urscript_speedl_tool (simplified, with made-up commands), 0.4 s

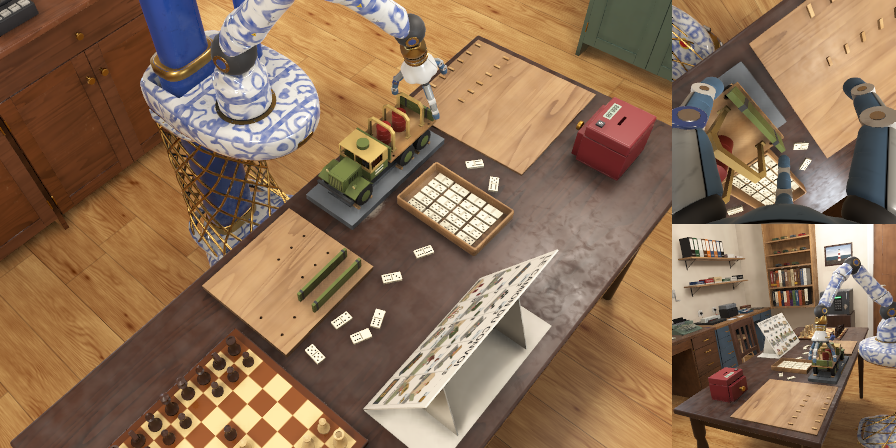R 152 1255 1352, 19 96 21, 96 -14 -26, 142, tips 0 -79 146, 68 39 147, -68 40 146. Base. Camera 1398, -5 80 60, 100 6 0

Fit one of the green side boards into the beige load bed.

speedl(in_tool([-0.008, 0.011, -0.131, -0.04, -0.06, 0.18]), a=5)
rq_move(53)
set_thumb([0.000, 0.032, 0.000])
set_index([-0.032, -0.019, 0.001])
set_middle([0.035, -0.020, 0.001])
set_base([0.000, 0.000, 0.000])
